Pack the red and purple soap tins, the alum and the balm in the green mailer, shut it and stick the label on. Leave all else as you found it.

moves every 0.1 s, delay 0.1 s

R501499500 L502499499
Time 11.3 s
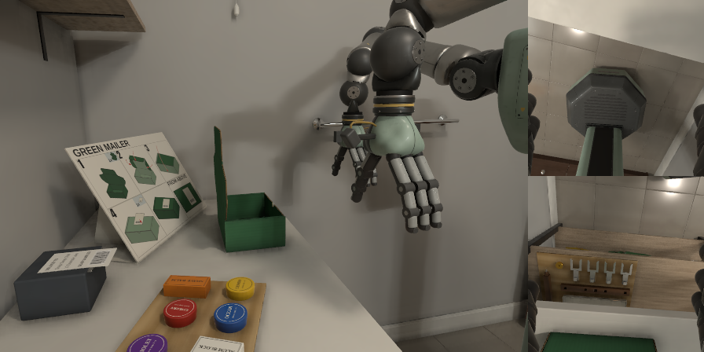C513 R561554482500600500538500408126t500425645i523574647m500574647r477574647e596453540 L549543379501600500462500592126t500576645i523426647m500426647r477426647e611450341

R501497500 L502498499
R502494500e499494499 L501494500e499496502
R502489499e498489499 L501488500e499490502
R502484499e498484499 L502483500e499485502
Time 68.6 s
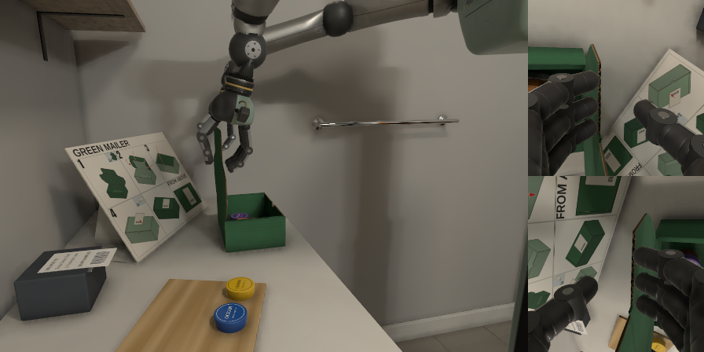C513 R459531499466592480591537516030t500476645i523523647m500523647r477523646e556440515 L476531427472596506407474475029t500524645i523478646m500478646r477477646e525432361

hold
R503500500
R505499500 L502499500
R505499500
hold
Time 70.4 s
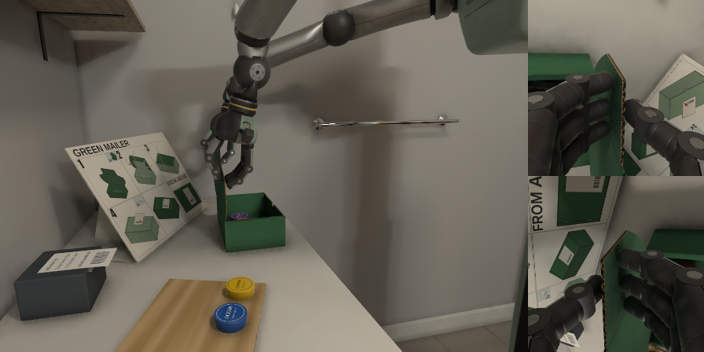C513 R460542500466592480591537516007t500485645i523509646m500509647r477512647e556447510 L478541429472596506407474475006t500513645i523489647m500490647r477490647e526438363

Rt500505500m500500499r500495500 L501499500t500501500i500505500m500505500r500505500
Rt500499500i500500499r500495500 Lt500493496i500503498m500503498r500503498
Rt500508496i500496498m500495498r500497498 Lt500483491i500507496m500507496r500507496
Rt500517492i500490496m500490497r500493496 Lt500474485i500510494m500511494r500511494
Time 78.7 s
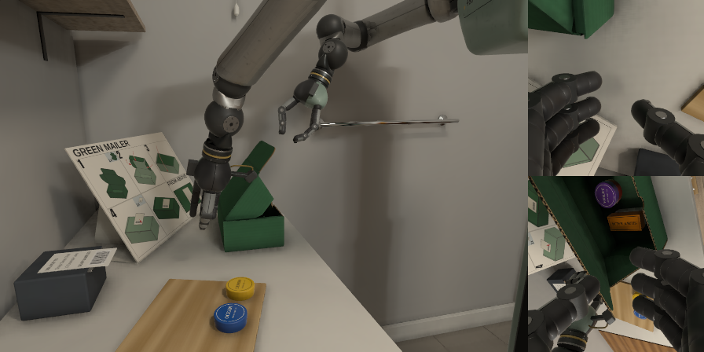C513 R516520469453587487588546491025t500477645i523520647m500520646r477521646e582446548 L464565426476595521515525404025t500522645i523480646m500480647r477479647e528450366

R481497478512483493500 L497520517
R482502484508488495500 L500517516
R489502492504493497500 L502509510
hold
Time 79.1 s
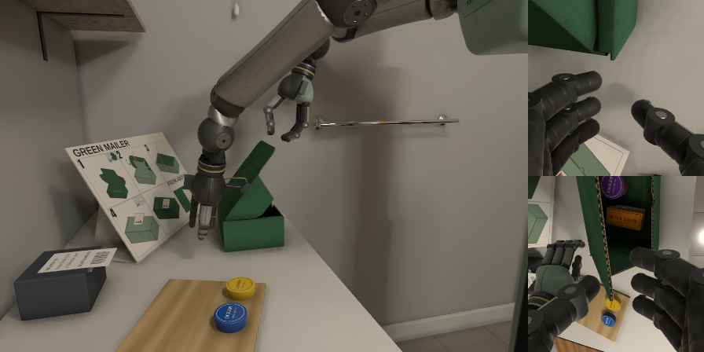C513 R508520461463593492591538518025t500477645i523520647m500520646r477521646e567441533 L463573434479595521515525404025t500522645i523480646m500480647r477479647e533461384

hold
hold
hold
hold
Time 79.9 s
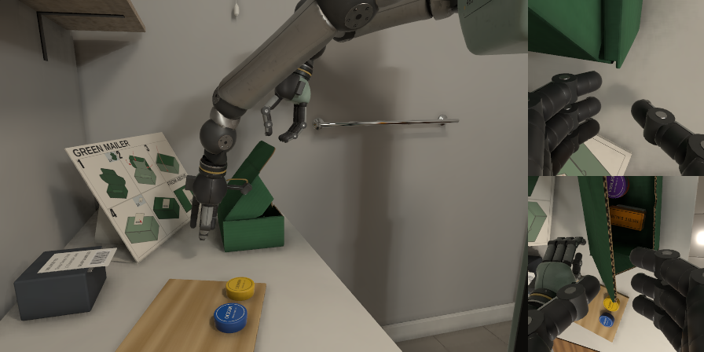C513 R507520461464593492591537519025t500477645i523520647m500520646r477521646e566441531 L463573434478595521515525404025t500522645i523480646m500480647r477479647e533462385

hold
hold
R501501499t500503500i500498500m500499501r500499501 L505499499
R500502498500500501500t500506500i500495500m500496501r500496501 L508500499
R500502498i500495500r500495500 L509500499
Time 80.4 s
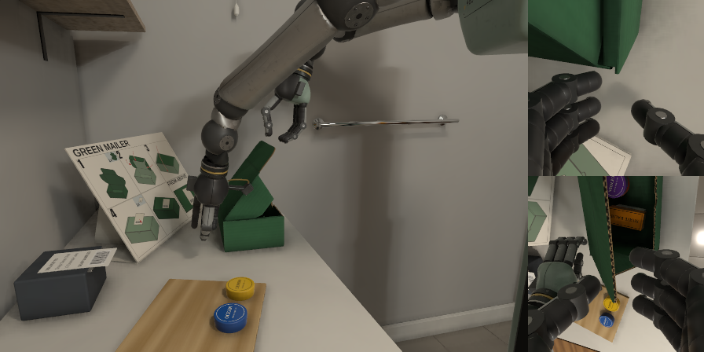C513 R507521461463593492591537519024t500479645i523519647m500520647r477520647e566441531 L464574434478595521515525404025t500522645i523480646m500480647r477479647e533462385

R501503498t500506500i500495500m500494500r500494500 L509499500
R501503498500500501500t500506500i500495500m500494500r500494500
R500503498t500506500i500495500m500494500r500494500
R500502499t500506500i500495500m500494500r500494500
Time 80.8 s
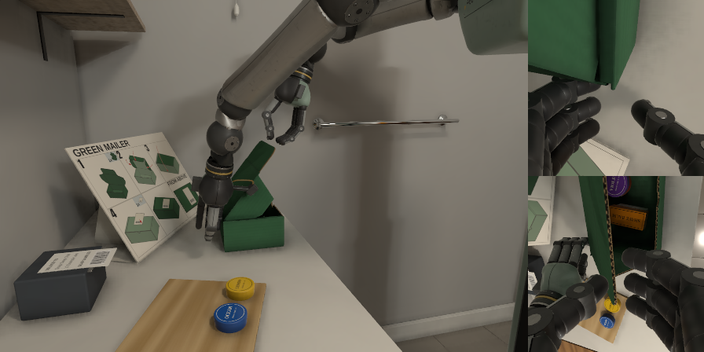C513 R506522461462592492590539519009t500486645i523513647m500513647r477513647e566442531 L466574435478595521515525404025t500522645i523480646m500480647r477479647e532461382

R501502498t500506500i500495500m500494500r500494500e499499500
R501502498500500501500t500506500i500495500m500494500r500494500
R500502498i500494500m500495500r500495500
R498506498t500504499i500498499m500497499r500497499
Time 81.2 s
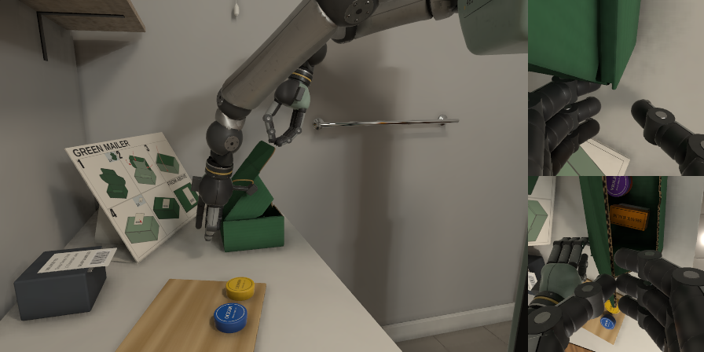C513 R506524460461592492590539519000t500492646i523507647m500507648r477506647e565442530 L466574435478595521515525404025t500522645i523480646m500480647r477479647e532461382

R496511498t500508496i500496498m500494497r500495498
R500511499499500502500t500505498i500499499m500496498r500498499 L502499499
R505509501t500506498i500497500m500496499r500497499
R506510502499500502500t500505498i500497499
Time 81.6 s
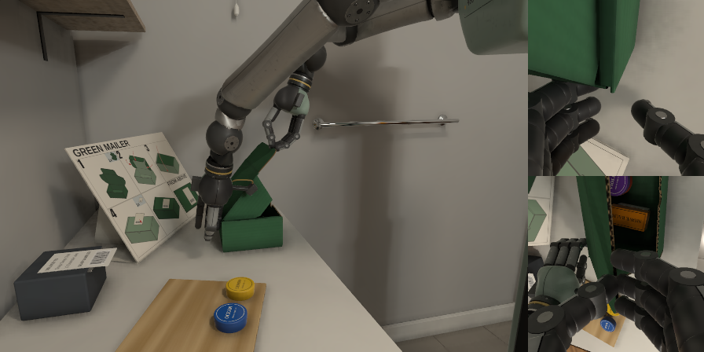C513 R506527460460591491589541519000t500494645i523505646m500506647r477505646e566444530 L466574434478595521515525404025t500522645i523480646m500480647r477479647e532461382

R506511502500500503500m500496499
R507513502500500504500r500496499
R509516501499500505500
R510518501498500506500
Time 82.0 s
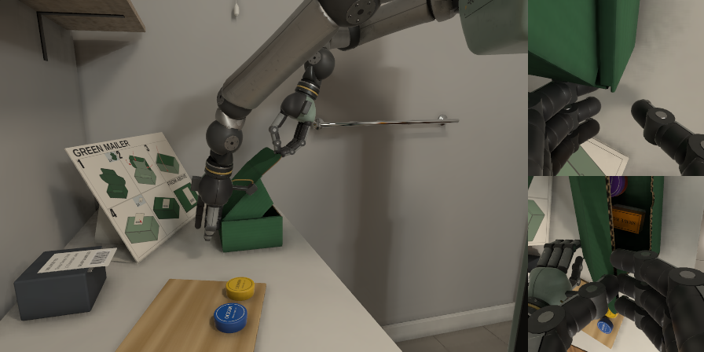C513 R510532461455589490587546519000t500495644i523505646m500506647r477505646e570449535 L466574434478595521516525404025t500522645i523480646m500480647r477479647e532461382

R508519501498500507500
R507521500498500510500
R506523499497500513500
R505524499496501514500e521518513 L506500502501501499500
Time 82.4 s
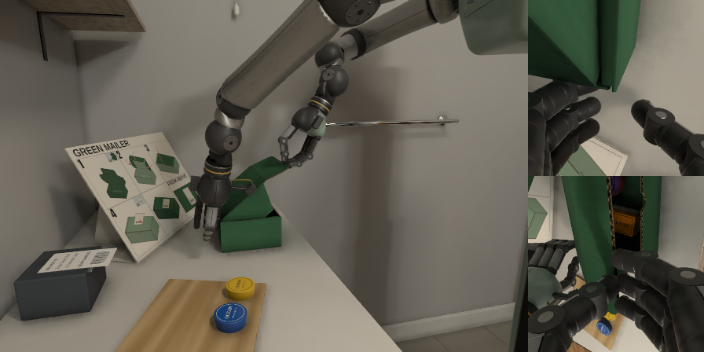C513 R514541462444582487580558518000t500495644i523505646m500506648r477505647e578456541 L465574434477595521516525405025t500522645i523481646m500480647r477479647e533461382

R503524499496501514500e516515508
R500522499497500515500t500503499m500494497 Li500498501
R497521499497500515500e508520496
R495521498496501516500e507528489
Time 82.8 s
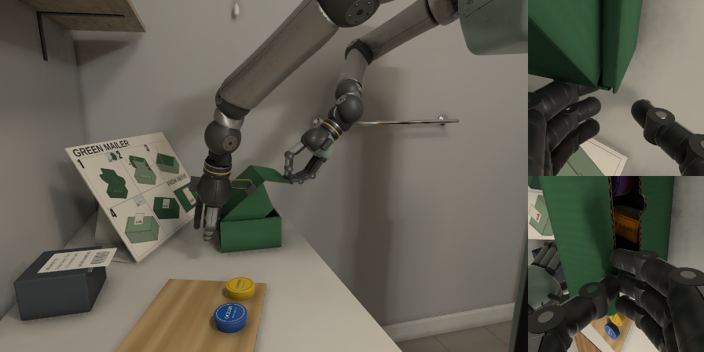C513 R515549462430570485568571515000t500495644i523506646m500506647r477505647e582461543 L465574434478595521517525405025t500522645i523480647m500480647r477479647e532461382

R493522498496501517500e504532482 L505500502i500498500
R489519498496500516500t500505498m500495498r500498498e503532480 Li500498500
R486515498497500515500i500499500r500498499e506532480
R484511497497501513500t500506498i500499500e505527480 Li500497500
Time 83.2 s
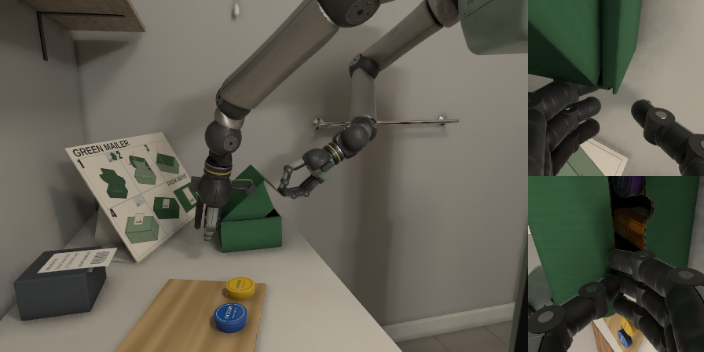C513 R510559461415550481548587511000t500495644i523503645m500507648r477503646e586477535 L466574434478595522516525405025t500522645i523480647m500480647r477479647e532461382

R483508496498501511500
R484505496499500508500t500505498
R487503496499500505500t500504498
R499496499500500500500
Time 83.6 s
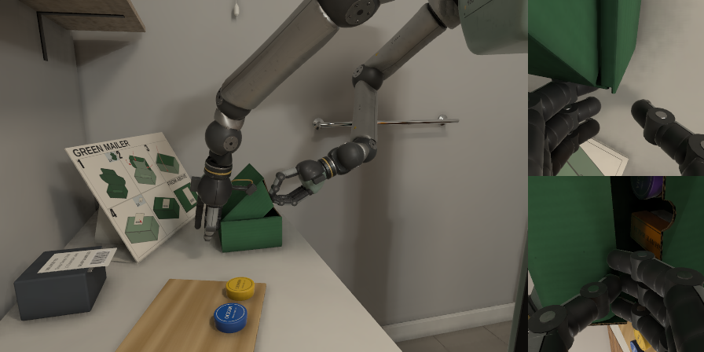C513 R504561460410539481538592508000t500496644i523503645m500509648r477501645e586483529 L466574434478595522516525405025t500522645i523480646m500480647r477479647e533461382

R515488503501500494500t500505498
R522481504502500491500t500506497i500499499m500491496r500499499
R521476504502500490500t500507497
R519473503502499490500t500507496i500498499m500490496r500498499
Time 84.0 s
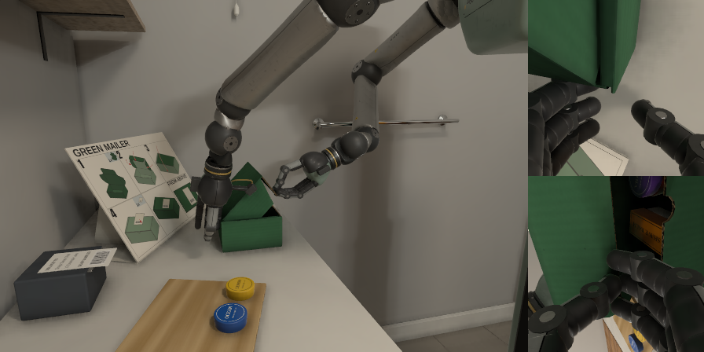C513 R509556461414547482546588510000t500496644i523502645m500509648r477501645e587479534 L466574434478595522516525405025t500522645i523479646m500480647r477479647e532461382

R517472503502499492500t500509496
R515475503502500494500t500508496
R513478502501500495500t500508496m500489496 Li500499501
R509486501501500497500m500489496
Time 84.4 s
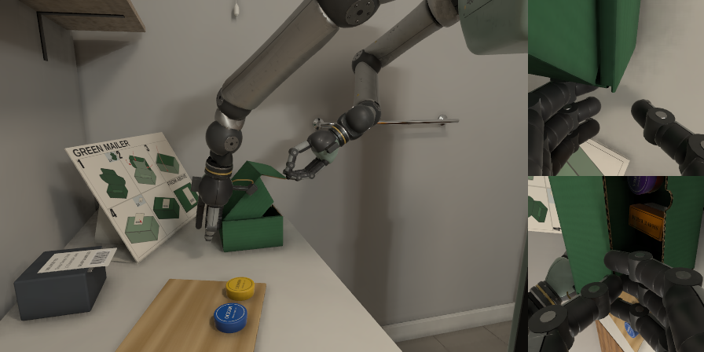C513 R516545462420557483556582512000t500497644i523500644m500509648r477499644e589469543 L466574435479595522516525405025t500522645i523479646m500480647r477479647e533461382

R504495500t500508496
R501498499
Rt500507496m500490496
Rt500501499i500503501m500493497r500503501 Li500501500
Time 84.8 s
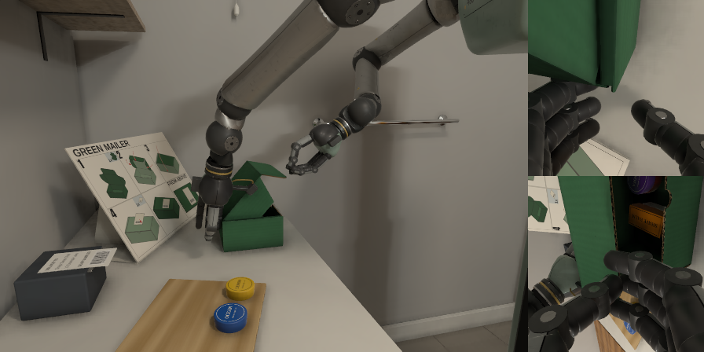C513 R517543463421559483557581512000t500497644i523500644m500509648r477499644e590467545 L466574435479595522516525405025t500522645i523478647m500480647r477479647e533461382

Rt500499500i500504502m500494498r500504502
hold
R502499499t500501499 Li500500499
Rm500495498 Li500500499
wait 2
R497495497501499496500t500500499i500502500m500497498r500502500
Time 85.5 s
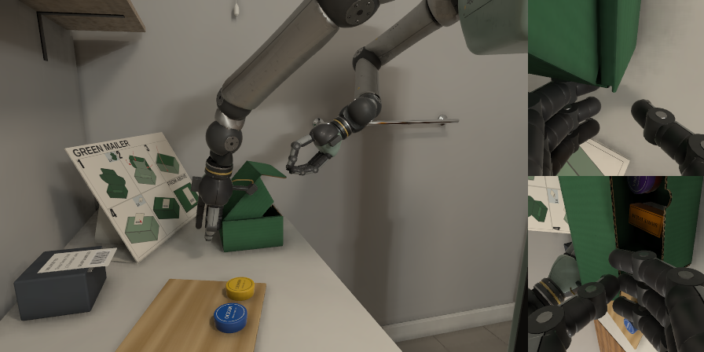C513 R518543463421559483557581512000t500494644i523504646m500508648r477503646e590467546 L466574435479595522516525405025t500522645i523479646m500480647r477479647e532461382

R493491496502499491500t500489501i500512502m500508500r500512502
R491489497502500489500t500477501i500520501m500522500r500523501
R490488499503500489500t500473501i500523501m500527500r500526501
R490488499503499489500t500475500i500517500m500520499
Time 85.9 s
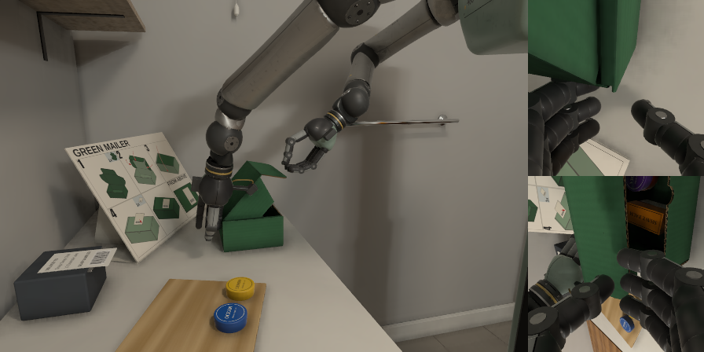C513 R515540461427567484565575514012t500486645i523514647m500515648r477513647e588463546 L466574435478595522516525405025t500522645i523479646m500480647r477479647e533461382

R491489498503499489500i500515499m500512499r500515499 Li500500501
R491490498503499489500i500510499
R490492498503500488500
R490494498503500488500t500499500r500502500 Li500501500
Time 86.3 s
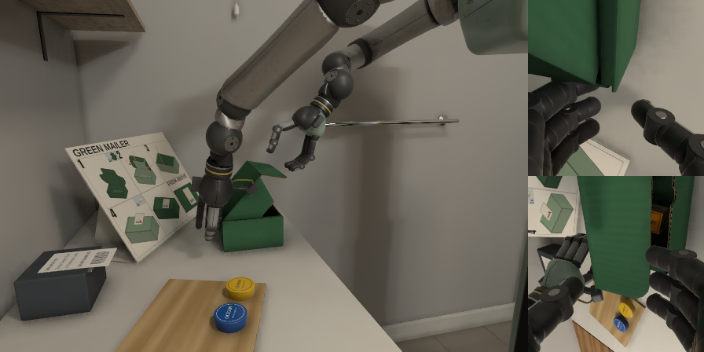C513 R510535461439578486576563517056t500462645i523534647m500536647r477535647e582460542 L466574435479595522516525405025t500522645i523479647m500480647r477479647e532461382

R490497497503500489500
R491500497503500489500
R491503497503500489500
R492505497503500490500
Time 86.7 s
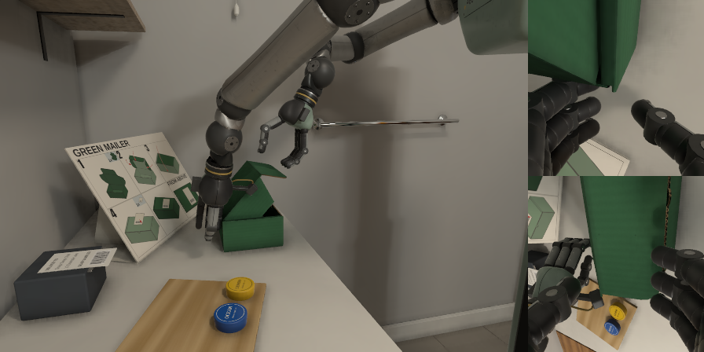C513 R505534460453587489585549519058t500461645i523537646m500537647r477537647e572457534 L466574435479595522516525405025t500522645i523479647m500480647r477479647e532461382

R492505497503500491500 Li500501499
R493506498502500492500
R493506498502500492500
R493506497502499492500
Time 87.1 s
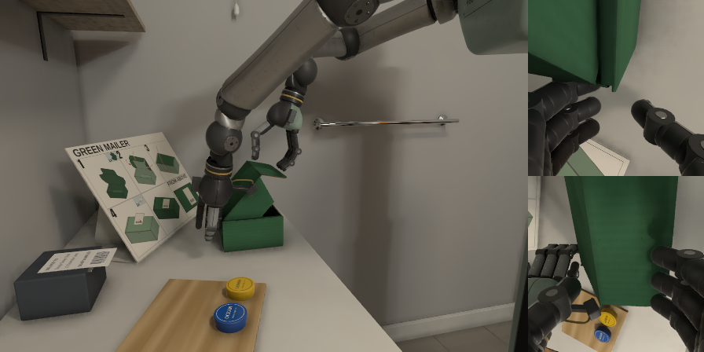C513 R502537459466594492591535520058t500461645i523537646m500537647r477537647e566456526 L466574435479595522516525405025t500522645i523480646m500480647r477479647e532461382

R493506497502500492500
R494505498502500493500
R495505498502500494500
R498509499m500499500
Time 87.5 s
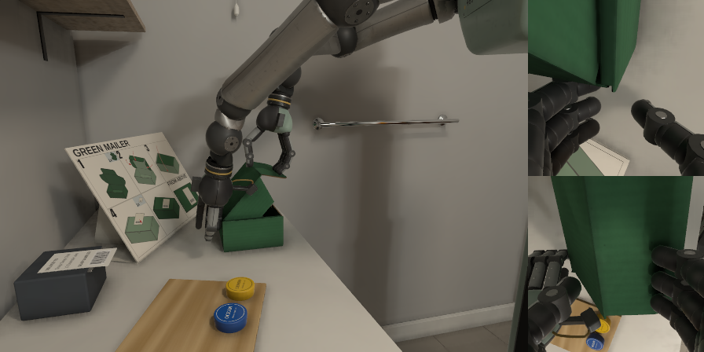C513 R498540458477597494595524522058t500461645i523537646m500537647r477537647e561454517 L466574435478595522516525405025t500522645i523480646m500480647r477479647e532461382

R500514499 Li500499500
R501517500
R501518500
R499517499499500501500 Li500500501
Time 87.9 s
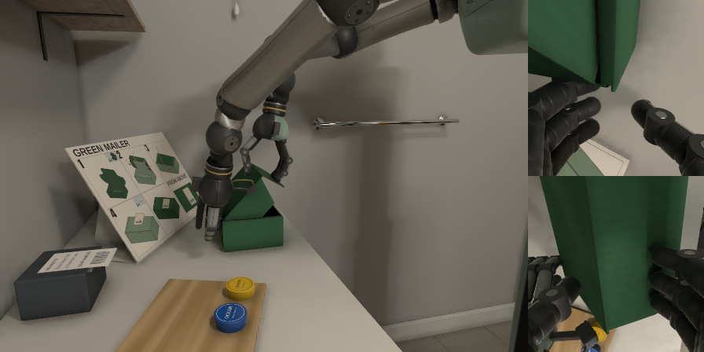C513 R497546458480598496595520522057t500461645i523537646m500536647r477537647e560456513 L466574435478595522516525405025t500522645i523480646m500480647r477479647e532461382

R497517498499500502500m500500499
R495516498499500504500
R494515498499500505500
R496515499498500507500
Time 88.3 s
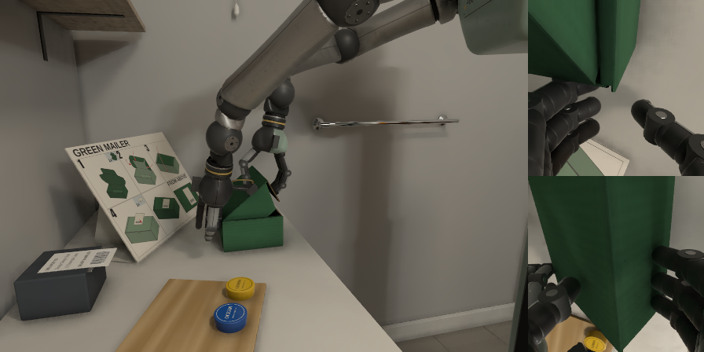C513 R496553457478597495595523522058t500461645i523537646m500537646r477537647e561460512 L466574435478595522516525405025t500522645i523479647m500480647r477479647e532461382

R500516499498500509500
R505512501498500508500m500499501r500499500 Li500500499
R508508502i500498501
R507505501501500495500t500501500m500498501
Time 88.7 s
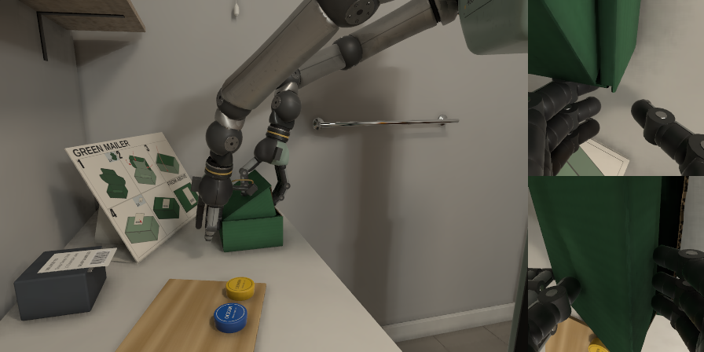C513 R495560457468594492592533521059t500461645i523538646m500537646r477537647e564465516 L466574435478595522516525405025t500522645i523480647m500480647r477479647e532461382

R505503501503500487500t500504500i500499500m500499500
R507505501503500489500t500509499i500497499m500497499r500497499
R510505501
R510491502
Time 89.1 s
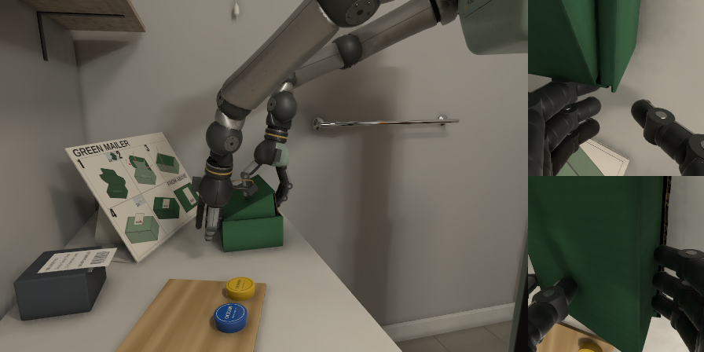C513 R497561458478597495595523522061t500459645i523538647m500538647r477537647e562464511 L466574435478595522516525405025t500522645i523480646m500480647r477479647e533461382

R506475503m500498500r500498500
R491473499500500499500t500506499i500497500m500497500r500497500
R480484495t500497501i500501501m500501501r500501501
R478501494
